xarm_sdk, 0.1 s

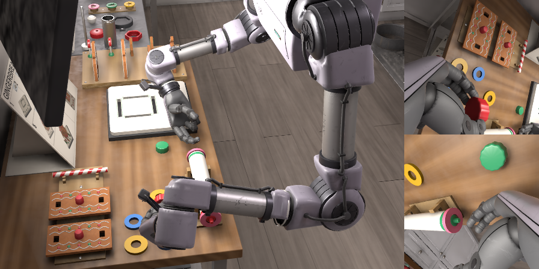R 202 -223 960, -43 90 9, 5 12 -99, 60, tips 15 9 125, 24 84 125, 5 84 125, -11 40 66, -27 38 59. L 347 133 1033, -36 -91 -21, -57 4 82, 31, tips 15 -24 124, 23 -70 125, 5 -70 125, -12 -43 56, -28 -40 50. Base. Camera 459 1032 1926, -17 -77 -61, -98 22 0
right.set_servo_cartesian([201.7, -223.1, 959.9, -85.0, -5.2, 25.2])
right.set_gripper_position(531)
right.move_thumb(14.8, 9.1, 124.8)
right.move_index(23.9, 84.2, 125.5)
right.move_middle(5.0, 84.0, 125.1)
right.move_ring(-11.3, 40.1, 66.1)
right.move_little(-27.0, 37.5, 59.2)
left.set_servo_cartesian([347.1, 132.5, 1033.4, 104.3, -32.3, -29.6])
left.set_gripper_position(273)
left.move_thumb(14.6, -24.3, 123.9)
left.move_index(22.6, -70.1, 125.2)
left.move_middle(5.0, -70.2, 124.8)
left.move_ring(-11.8, -43.2, 55.8)
left.move_little(-27.8, -40.2, 50.5)
base.move(0.0, 0.0, 0.0)

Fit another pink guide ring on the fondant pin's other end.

right.set_servo_cartesian([197.5, -230.6, 964.0, -92.1, -24.4, 38.2])
right.move_thumb(14.7, 9.3, 124.7)
right.move_index(24.4, 84.6, 125.5)
right.move_middle(5.0, 84.6, 125.0)
right.move_ring(-11.3, 40.1, 66.2)
right.move_little(-27.3, 37.5, 59.3)
left.set_servo_cartesian([347.3, 132.5, 1033.5, 104.3, -32.3, -29.6])
left.set_gripper_position(136)
left.move_thumb(15.7, -37.2, 121.0)
left.move_index(22.0, -63.3, 123.7)
left.move_middle(5.0, -63.5, 122.9)
left.move_ring(-11.7, -43.3, 55.8)
left.move_little(-27.4, -39.8, 50.7)
base.move(-0.2, -0.2, 0.0)
